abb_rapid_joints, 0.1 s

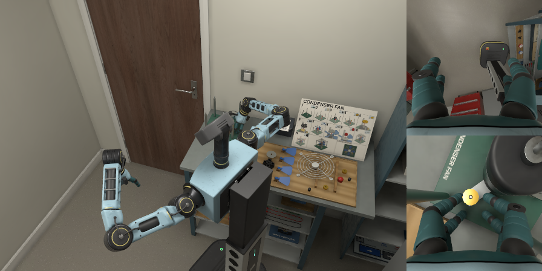R joints 89 101 -108 84 -63 62 -163, 373 -556 37, 28 30 -91, 72 -69 0, 32, tips 19 -25 131, 19 23 131, -19 22 131, -19 -22 131. L joints 128 79 -93 120 -65 115 -43, 338 321 314, 0 0 -100, 0 -100 0, 112, tips 19 66 131, 19 -66 131, -19 -66 131, -19 66 131. Torso joints 728. Base. Camera -515 736 1457, 49 -54 -69, -77 -64 -4
T_ROB_R: MoveAbsJ [88.8,100.8,-108.1,84.2,-63.2,62.0,-163.4], vmax, fine, tool0;
T_ROB_R: g_MoveTo 31.6;
T_ROB_R: Set_thumb [18.6,-25.1,131.1];
T_ROB_R: Set_index [18.6,22.6,130.9];
T_ROB_R: Set_middle [-18.6,22.3,131.0];
T_ROB_R: Set_ring [-18.6,-22.4,131.3];
T_ROB_L: MoveAbsJ [127.8,79.1,-92.8,120.1,-65.0,115.3,-43.5], vmax, fine, tool0;
T_ROB_L: g_MoveTo 111.7;
T_ROB_L: Set_thumb [18.6,66.1,131.1];
T_ROB_L: Set_index [18.6,-66.1,131.0];
T_ROB_L: Set_middle [-18.6,-66.1,131.0];
T_ROB_L: Set_ring [-18.6,66.1,131.0];
Set_torso [727.6];
Set_base [0.0,0.0,0.0];

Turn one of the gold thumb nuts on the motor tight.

T_ROB_R: MoveAbsJ [88.5,103.0,-107.9,85.1,-63.1,62.2,-164.6], vmax, fine, tool0;
T_ROB_R: g_MoveTo 28.1;
T_ROB_R: Set_thumb [18.5,-21.1,131.1];
T_ROB_R: Set_index [18.6,22.7,130.8];
T_ROB_R: Set_middle [-18.6,22.1,130.7];
T_ROB_R: Set_ring [-18.6,-22.1,130.9];
T_ROB_L: MoveAbsJ [127.8,79.2,-92.8,120.2,-64.9,115.4,-43.4], vmax, fine, tool0;
